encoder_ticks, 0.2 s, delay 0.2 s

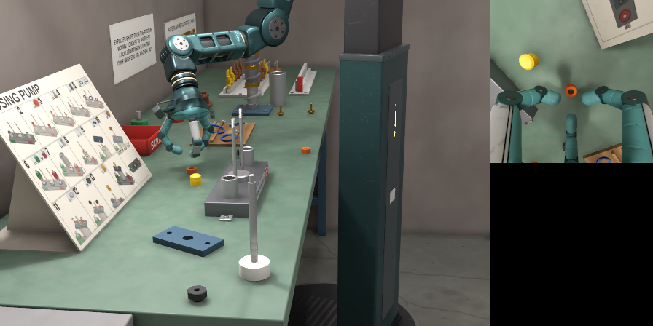R joints -62 13 76 39 -81 101, 202 377 44, 0 -1 -100, 75 -66 0, 36, tips 0 -26 136, 23 13 136, -23 13 136. Torso joints 801. Base. Camera -621 1630 477, 46 -84 -29, -88 -47 -3
1342,2200,2917,2493,1122,3193,36,0,-26,136,23,13,136,-23,13,136,801,0,0,2048

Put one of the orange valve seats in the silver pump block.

1341,2209,2843,2501,1173,3151,36,0,-26,137,23,14,136,-23,14,136,801,0,0,2048
